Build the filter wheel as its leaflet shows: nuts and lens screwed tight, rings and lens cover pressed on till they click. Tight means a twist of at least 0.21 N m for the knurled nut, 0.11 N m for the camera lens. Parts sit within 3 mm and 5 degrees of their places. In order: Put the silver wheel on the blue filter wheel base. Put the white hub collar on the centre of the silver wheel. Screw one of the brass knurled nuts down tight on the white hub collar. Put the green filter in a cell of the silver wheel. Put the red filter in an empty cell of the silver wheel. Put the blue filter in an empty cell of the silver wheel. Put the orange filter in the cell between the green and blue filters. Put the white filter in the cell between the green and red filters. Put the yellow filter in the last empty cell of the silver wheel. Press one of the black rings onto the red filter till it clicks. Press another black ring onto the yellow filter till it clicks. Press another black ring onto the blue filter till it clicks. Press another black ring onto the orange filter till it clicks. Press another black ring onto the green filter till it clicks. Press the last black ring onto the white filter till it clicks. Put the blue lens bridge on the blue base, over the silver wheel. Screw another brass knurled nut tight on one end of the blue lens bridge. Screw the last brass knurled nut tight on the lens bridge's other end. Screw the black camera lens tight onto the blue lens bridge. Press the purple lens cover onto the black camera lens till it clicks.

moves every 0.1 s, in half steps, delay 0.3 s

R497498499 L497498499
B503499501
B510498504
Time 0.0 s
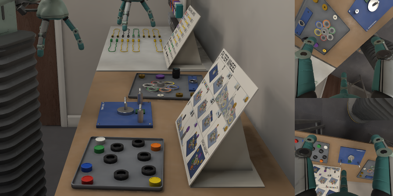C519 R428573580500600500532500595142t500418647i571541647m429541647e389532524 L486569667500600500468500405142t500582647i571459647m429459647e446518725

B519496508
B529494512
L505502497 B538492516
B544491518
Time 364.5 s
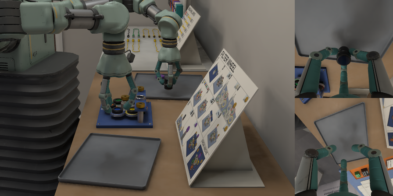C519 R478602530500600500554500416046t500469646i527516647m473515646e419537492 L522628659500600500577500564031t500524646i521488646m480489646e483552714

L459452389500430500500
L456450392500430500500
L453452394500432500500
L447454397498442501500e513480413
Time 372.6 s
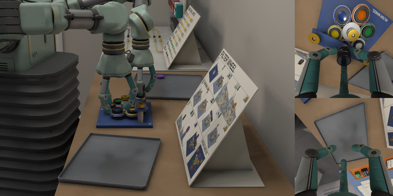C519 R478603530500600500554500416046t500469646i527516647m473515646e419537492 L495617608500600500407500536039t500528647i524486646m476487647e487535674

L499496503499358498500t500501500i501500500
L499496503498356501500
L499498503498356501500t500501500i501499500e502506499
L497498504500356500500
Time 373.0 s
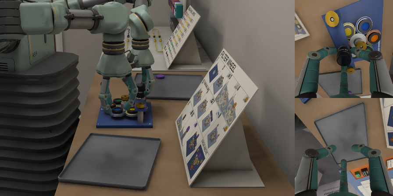C519 R478602530500600500554500416046t500469646i527516647m473515646e419537492 L495617608500600500415500448044t500530647i525485646m474485647e487536675

L496498502500358500500
L496496502500358500500
L496498502500356500500
L499498503500356500500
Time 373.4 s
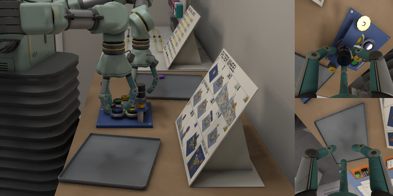C519 R478602530500600500554500416046t500469646i527516647m473515646e419537492 L495617608500600500480500402045t500530647i526484646m473485647e487537675

L499498503500356500500
L499498503500358500500
L497498504500358500500
L496498502500358500500
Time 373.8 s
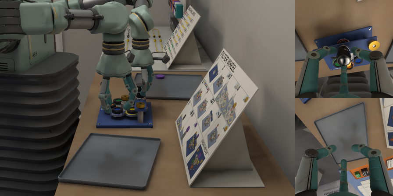C519 R478602530500600500554500416046t500469646i527516647m473515646e419537492 L495617608500600500549500413045t500530647i526484646m473485647e488539676

L496498502500356500500
L498498501500356500500
L499498503500356500500
L499498503500358500500
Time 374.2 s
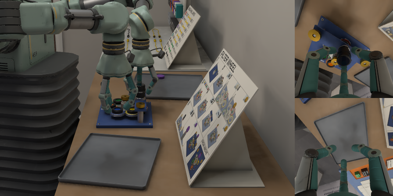C519 R478602530500600500554500416046t500469646i527516647m473515646e419537492 L495617608500600500599500486045t500530647i526484646m473485647e489541676

L499496503500358500500
L497498504500358500500
L497498504500356500500
L497498504500356500500
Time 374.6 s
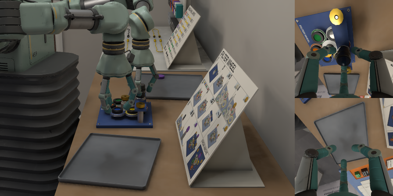C519 R478602530500600500554500416046t500469646i527516647m473515646e419537492 L495617608500600500584500555045t500530647i526484646m473485647e489544677

L498498501500356500500
L498498501500382500500
L498498501500424500500
hold
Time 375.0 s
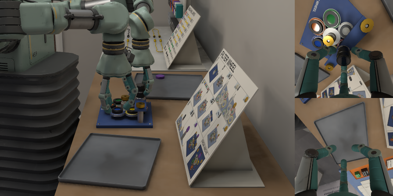C519 R478602530500600500554500416046t500469646i527516647m473515646e419537492 L495617608500600500517500599045t500530647i526484646m473485647e490548678

L497498504
hold
hold
L499498503500502500500t500496500i497502500m504502500
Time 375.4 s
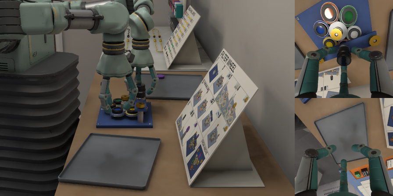C519 R478602530500600500554500416046t500469646i527516647m473515646e419537492 L495617608500600500484500599045t500530647i526484646m473485647e490549678

Lt500495500m505502500
L499496503500504500500t500495500i497502500
L496496502500512500500t500495500i497502500m505502500
L496496502500548500500t500495500i497502500m504503500
L496498502500590500500t500499500i497502500m504503500
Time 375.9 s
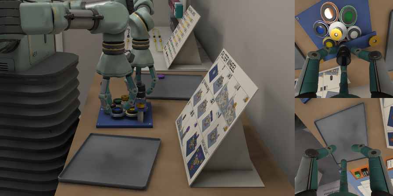C519 R478602530500600500554500416046t500469646i527516647m473515646e419537492 L495617608500600500485500599038t500527647i524486646m477487647e490549678

L498498501500626500500t500498499i499501500m502501499
L498498501500642500500t500493497i493505497m510505496
L499498503500648500500t500486494i486509493m517508491
L497498504500650500500t500483492i482511490m521511489
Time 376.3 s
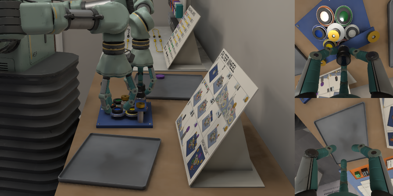C519 R478602530500600500554500416046t500469646i527516647m473515646e419537492 L495617608500600500515500599034t500525647i522487647m478488648e490547677

L497498504500650500500t500484493
L497496504500650500500
L497496504500650500500
L497496504500650500500
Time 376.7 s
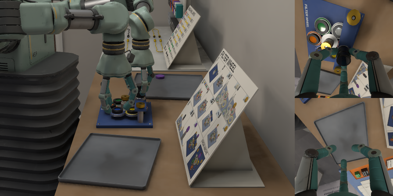C519 R478603530500600500554500416046t500469646i527516647m473515646e419537492 L495617608500600501584500555031t500523646i521488646m480489646e489544677

L497496504500650500500
L497498504500650500500
L497498504500650500500
L499496503500650500500
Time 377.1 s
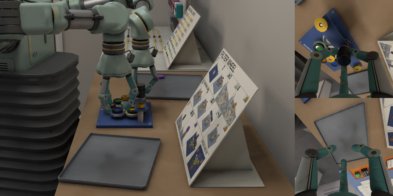C519 R478603530500600500554500416046t500469646i527516647m473515646e419537492 L495617608500600500593500462031t500523646i521488646m479489646e489541676

L499496503500650500500
L499498503500648500500
L499498503500648500500
L499498503500650500500
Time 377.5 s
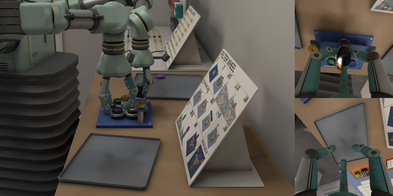C519 R478602530500600500554500416046t500469646i527516647m473515646e419537492 L495617608500600500542500409031t500523646i521488646m480489646e488539675

L499496503500650500500
L499496503500650500500
L499498503500650500500
L499498503500650500500
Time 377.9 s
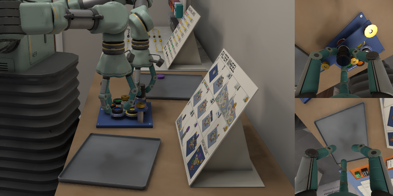C519 R478602530500600500554500416046t500469646i527516647m473515646e419537492 L495617608500600500460500409031t500523646i521488646m480489646e487537675

L499498503500650500500
L499498503500650500500
L498498501500650500500
L498498501500642500500
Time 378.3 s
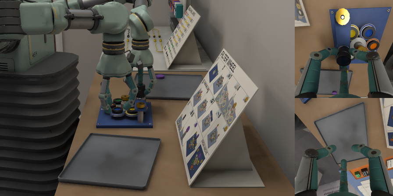C519 R478602530500600500554500416046t500469646i527516647m473515646e419537492 L495617608500600500404500470031t500523646i521488646m480489646e487536674

L498498501500602500500i483511492m520509490
L498498501500556500500
hold
hold
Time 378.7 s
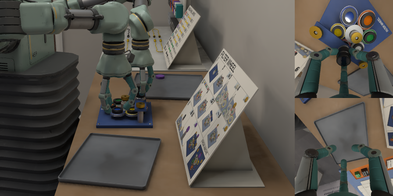C519 R478602530500600500554500416046t500469646i527516647m473515646e419537492 L495617608500600500414500551031t500523646i521488646m480489646e487535674

hold
hold
Lt500492497i491506496m510505496
L498498501498490501500t500499500i499500500m501500500
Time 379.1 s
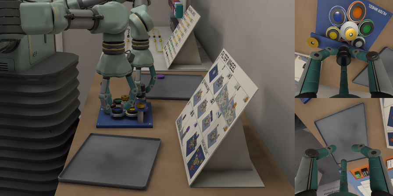C519 R478602530500600500554500416046t500469646i527516647m473515646e419537492 L495617608500600500423500563031t500523646i521488646m480488646e487534674

L498498501498452501500t500502500i501499500m499499500
L498498501500406500500t500503500i502498500m498499500
L498498501500372500500t500503500i503498500m497498500
L497498504500356500500t500503500i504498500m497498500
L497498504500352500500i502499500
L497498504500350500500t500502500m498499500
